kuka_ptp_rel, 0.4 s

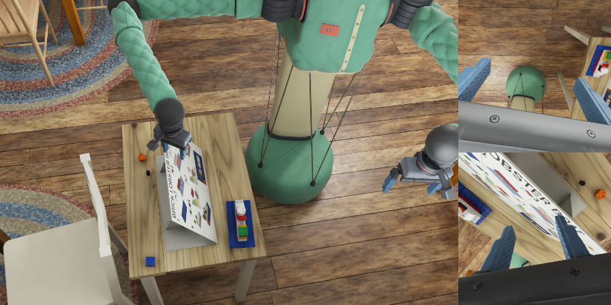R joints 83 86 -84 114 -91 89 52, 616 -578 309, 0 0 -100, -39 -92 0, 53. L joints 87 27 -63 89 86 -116 60, 836 76 525, 0 0 -100, 0 -100 0, 110. Torso joints 746. Base. Camera 1369 -427 1467, -55 2 -84, -3 100 5

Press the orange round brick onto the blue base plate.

R: PTP_REL {A1 -3.17, A2 8.85, A3 0.39, A4 -2.04, A5 0.36, A6 -3.16, A7 -10.77}
L: PTP_REL {A1 -0.03, A2 0.02, A3 -0.01, A4 -0.09, A5 -0.02, A6 0.04, A7 -0.12}
